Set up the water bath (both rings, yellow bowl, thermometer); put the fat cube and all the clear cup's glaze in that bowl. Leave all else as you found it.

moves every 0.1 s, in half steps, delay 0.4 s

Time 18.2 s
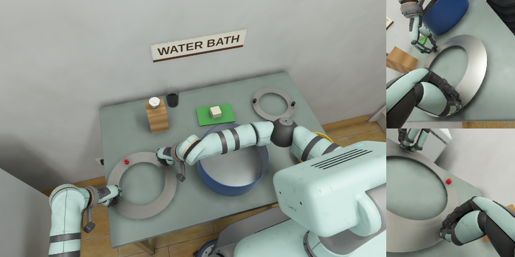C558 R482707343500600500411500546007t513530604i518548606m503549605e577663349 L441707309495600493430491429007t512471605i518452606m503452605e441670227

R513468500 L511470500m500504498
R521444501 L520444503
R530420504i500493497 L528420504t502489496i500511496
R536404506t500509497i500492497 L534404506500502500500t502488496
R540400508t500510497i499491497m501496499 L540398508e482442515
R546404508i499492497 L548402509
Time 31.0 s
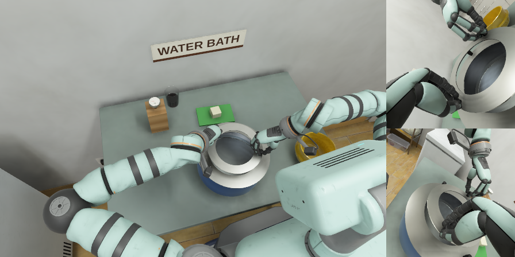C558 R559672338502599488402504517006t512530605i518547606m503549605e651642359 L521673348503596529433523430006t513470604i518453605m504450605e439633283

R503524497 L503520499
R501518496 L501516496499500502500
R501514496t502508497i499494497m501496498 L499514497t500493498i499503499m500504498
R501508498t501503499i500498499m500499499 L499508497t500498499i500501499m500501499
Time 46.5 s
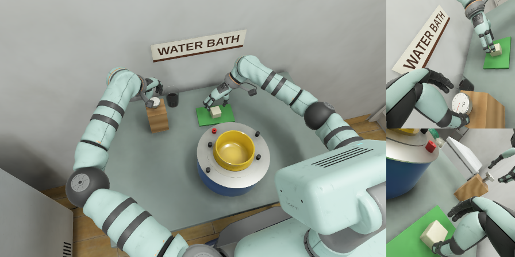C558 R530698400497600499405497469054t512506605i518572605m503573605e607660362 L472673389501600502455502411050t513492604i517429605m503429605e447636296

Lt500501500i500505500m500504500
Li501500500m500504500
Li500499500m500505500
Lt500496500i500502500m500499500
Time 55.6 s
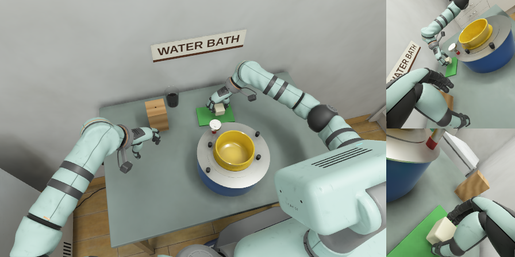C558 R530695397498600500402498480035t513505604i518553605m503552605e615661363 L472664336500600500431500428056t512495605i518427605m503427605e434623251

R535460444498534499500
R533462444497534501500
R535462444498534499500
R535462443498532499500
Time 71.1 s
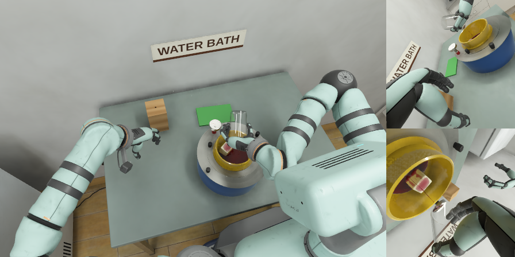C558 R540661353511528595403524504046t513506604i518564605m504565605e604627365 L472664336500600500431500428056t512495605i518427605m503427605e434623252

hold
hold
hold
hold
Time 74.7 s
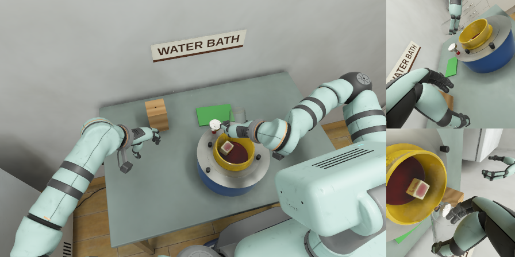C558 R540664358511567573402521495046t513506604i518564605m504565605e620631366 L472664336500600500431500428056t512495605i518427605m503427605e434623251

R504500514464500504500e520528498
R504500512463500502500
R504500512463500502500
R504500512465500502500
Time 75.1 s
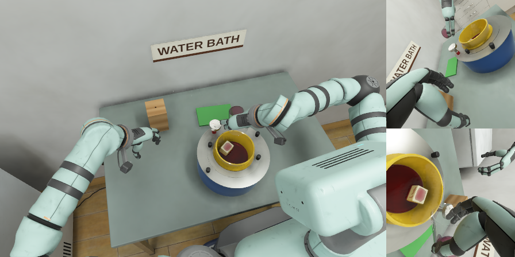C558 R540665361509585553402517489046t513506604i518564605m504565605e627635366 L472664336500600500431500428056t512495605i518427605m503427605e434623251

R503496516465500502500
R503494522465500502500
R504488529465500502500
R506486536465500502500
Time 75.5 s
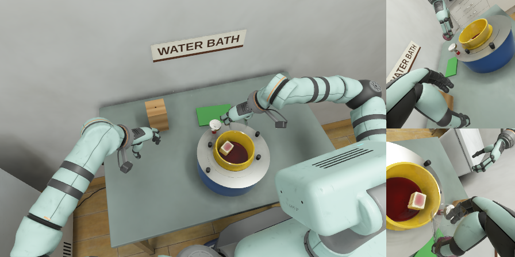C558 R540666363507596527402512485046t513506604i518564605m504565605e630639366 L472664337500600500431500428056t512495605i518427605m503427605e434623251

R503484539464502504500
R499484540466504505500
R490492541472512507500
R477502541478522509500
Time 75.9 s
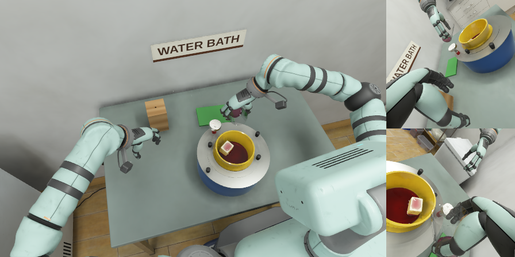C558 R541664369506600499402505483046t513506604i518564605m504565605e630641366 L472664336500600500431500428056t512495605i518427605m503427605e434623251

R468508537483528511500
R463512533488532511500
R460514530490534511500
R458516530492534512500
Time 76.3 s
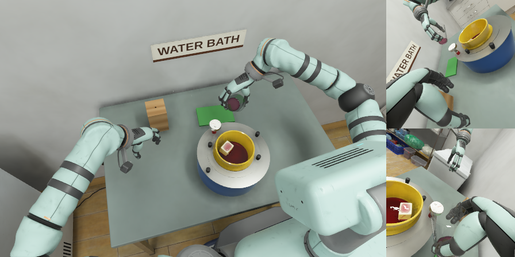C558 R538663378499597476400497491046t513506604i518564605m504565605e626643366 L472664337500600500431500428056t512495605i518427605m503427605e434623251

R460516530493534513500
R460516530492534512500
R460514530492534512500
R460514528492532512500
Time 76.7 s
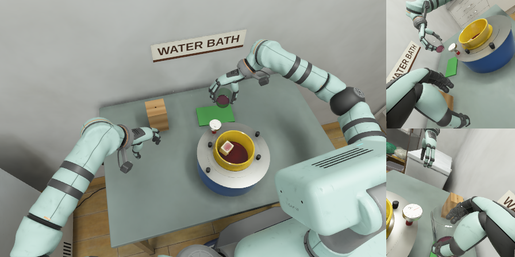C558 R528667385485594469402489516046t513506604i518564605m504565605e621647366 L472664336500600500431500428056t512495605i518427605m503427605e434623251

R460516528492532512500
R458516528492534512500
R458516528492534512500
R460514530492534512500
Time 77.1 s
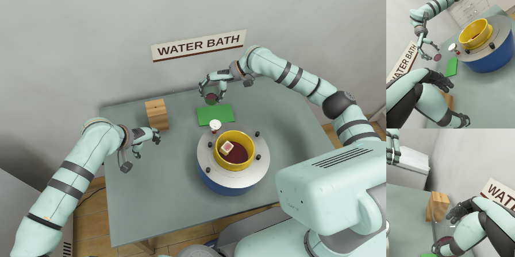C558 R518670392469589467410484541046t513506604i518564605m504565605e617651365 L472664336500600500431500428056t512495605i518427605m503427605e434623251

R458514528492534512500
R459514526492534512500
R458514528492534512500
R458514528492534512500
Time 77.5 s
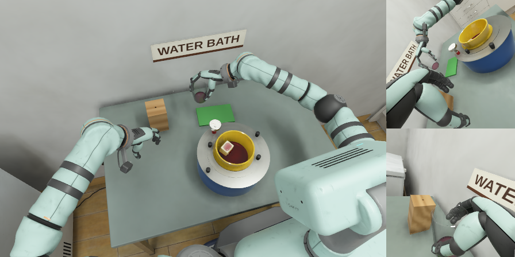C558 R508675400454584470425481563046t513506604i518564605m504565605e611654365 L472664336500600500431500428056t512495605i518427605m503427605e434623251

R458514528492534512500
R459514526492534512500
R457512525492534512500
R457518525492534512500
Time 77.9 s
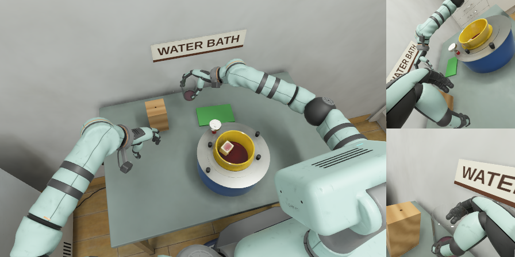C558 R498679407440577477445482582046t513506604i518564605m504565605e603656363 L472664336500600500431500428056t512495605i518427605m503427605e434623251

R465540521494530511500
R473562516495522507500
R485568505499512504500
R496560499
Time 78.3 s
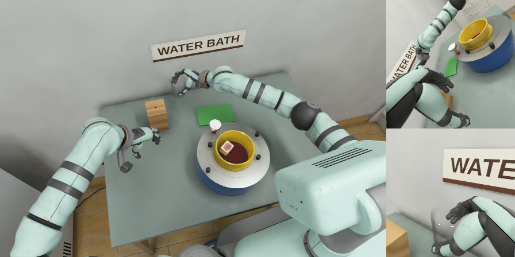C558 R488683414430570488469485594046t513506604i518564605m504565605e590657359 L472664336500600500431500428056t512495605i518427605m503427605e434623251

R501542496
R504526495t500510500i500494499m500496499
R506512494t500503500i500498500m500499500
R506504494t500499500i500501500m500501500
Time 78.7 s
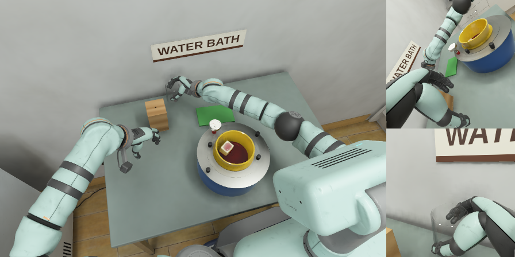C558 R484698417427568493479487597046t513506604i518564605m504565605e579661352 L472664336500600500431500428056t512495605i518427605m503427605e434623251

R506500496t500499500i500501500m500502500
Rt500499500i500502500m500502500
Rt499498500i500502500m500503500
Rt499495500i500507500m500507500
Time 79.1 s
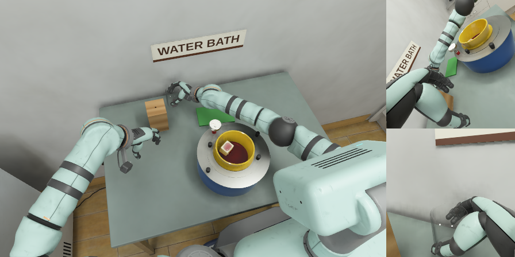C558 R484703417426567494479486597049t513504604i518565605m504566605e576662349 L472664336500600500431500428056t512495605i518427605m503427605e434623251

Rt500490500i500514500m500513500
Ri499514500m500513500
Rt500497500
R506492494
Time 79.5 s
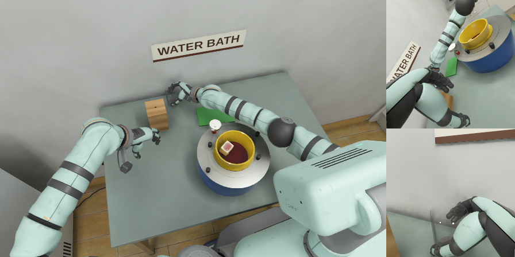C558 R484703417427568494479486597055t513502604i518569605m504570605e575662348 L472664337500600500431500428056t512495605i518427605m503427605e434623251

R515480495i500501500
R527466497t500501500e557498537
R541448498
R547434498497500501500
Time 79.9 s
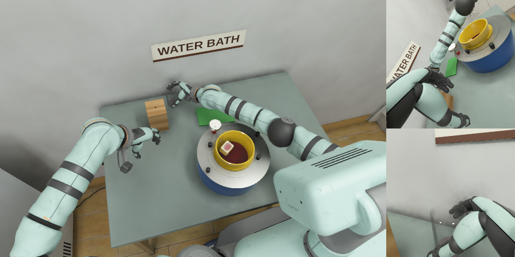C558 R484703417427568494479486597075t513495604i518582605m504582605e576662349 L472664336500600500431500428056t512495605i518427605m503427605e434623251

R541422498
R530416498
R520418498
R510424497
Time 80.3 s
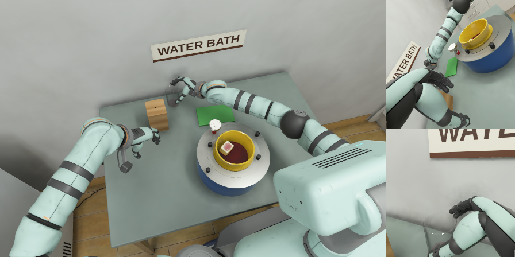C558 R491693417427568494480486597074t513496604i518583605m504583605e591661358 L472664337500600500431500428056t512495605i518427605m503427605e434623251

R505438498
R503456497
R503476497e499482504
R503490497e497490501
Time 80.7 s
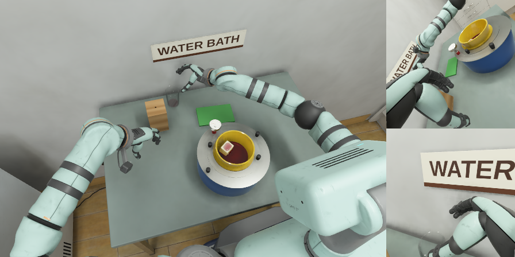C558 R495676417426568494480487597074t513496604i518583605m504583605e598655362 L472664336500600500431500428056t512495605i518427605m503427605e434623251

hold
hold
hold
hold
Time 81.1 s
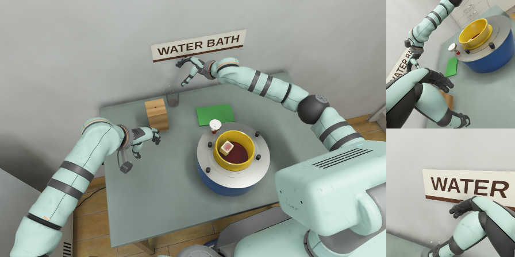C558 R495670417426567494479487597074t513496604i518583605m504583605e598651363 L472664336500600500431500428056t512495605i518427605m503427605e434623251

hold
hold
hold
hold
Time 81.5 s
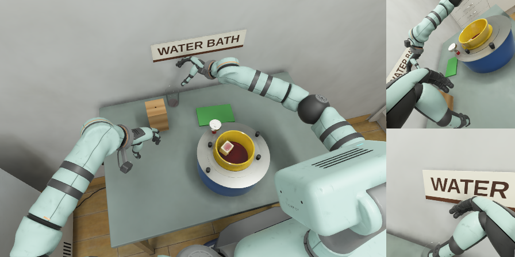C558 R495670417426567493479487597074t513496604i518583605m504583605e598651363 L472664336500600500431500428056t512495605i518427605m503427605e434623251

hold
hold
hold
hold
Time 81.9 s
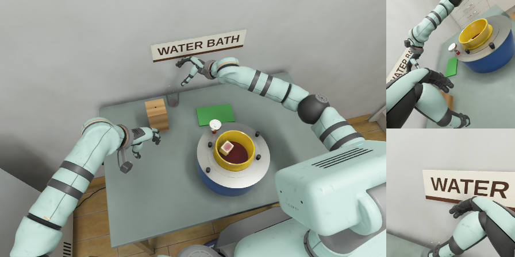C558 R495670417426567493479487597074t513496604i518583605m504583605e598651363 L472664336500600500431500428056t512495605i518427605m503427605e434623251

hold
hold
hold
hold
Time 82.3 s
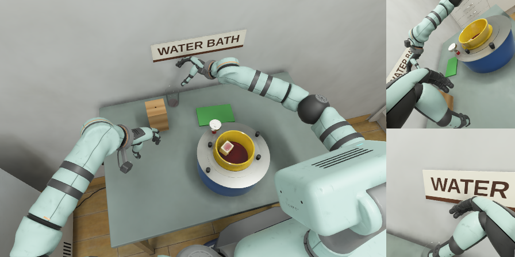C558 R495670417426567493479487597074t513496604i518583605m504583605e598651363 L472664336500600500431500428056t512495605i518427605m503427605e434623251

hold
hold
hold
hold
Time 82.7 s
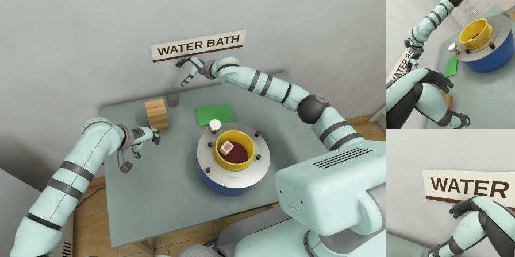C558 R495670417426567493479487597074t513496604i518583605m504583605e598651363 L472664336500600500431500428056t512495605i518427605m503427605e434623251

done
